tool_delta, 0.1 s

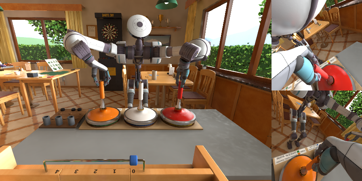R -242 219 879, -1 100 0, 81 1 59, 23, tips 23 36 153, 30 79 155, 6 80 155. L 321 222 882, -1 100 0, 0 0 -100, 23, tips 19 -36 153, 30 -81 155, 5 -78 154. Base. Camera 505, 0 29 96, 100 -1 0

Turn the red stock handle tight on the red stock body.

R497499499499499548501t500499500i500501500m500501500 L503503499501501538499t500500499i500499500m500499500 B500500500
